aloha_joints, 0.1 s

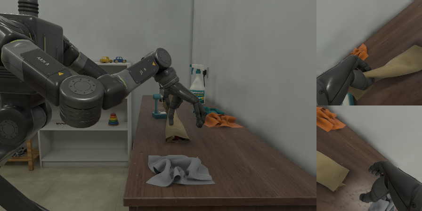R joints 60 30 -55 98 35 -87 51, 559 -134 896, -4 0 -100, 100 -1 -4, 76, tips 15 2 124, 21 92 126, 4 92 125, -13 92 122, -27 90 109. L joints 50 25 -41 102 27 -93 42, 546 139 895, -3 -1 -100, -100 1 3, 6, tips 15 -33 124, 21 -55 126, 4 -53 125, -13 -48 122, -27 -49 110. Torso joints 277. Base. Camera 429 -964 1108, 5 98 -18, 100 -4 1
[0.869, 0.441, -0.708, 1.772, 0.475, -1.616, 0.727, 0.06, 0.015, -0.033, 0.124, 0.021, -0.055, 0.126, 0.004, -0.053, 0.125, -0.013, -0.048, 0.122, -0.027, -0.049, 0.110, 1.052, 0.524, -0.959, 1.707, 0.609, -1.527, 0.892, 0.79, 0.015, 0.002, 0.124, 0.021, 0.092, 0.126, 0.004, 0.092, 0.125, -0.013, 0.092, 0.122, -0.027, 0.090, 0.109, 0.277, 0.000, 0.000, 0.000]

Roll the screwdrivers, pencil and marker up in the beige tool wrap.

[0.855, 0.448, -0.704, 1.783, 0.483, -1.619, 0.731, 0.03, 0.015, -0.035, 0.124, 0.021, -0.053, 0.125, 0.004, -0.052, 0.125, -0.013, -0.048, 0.122, -0.027, -0.049, 0.110, 1.052, 0.524, -0.959, 1.707, 0.609, -1.527, 0.892, 0.79, 0.015, 0.002, 0.124, 0.021, 0.092, 0.125, 0.004, 0.092, 0.125, -0.013, 0.093, 0.122, -0.028, 0.094, 0.107, 0.277, 0.000, 0.000, 0.000]
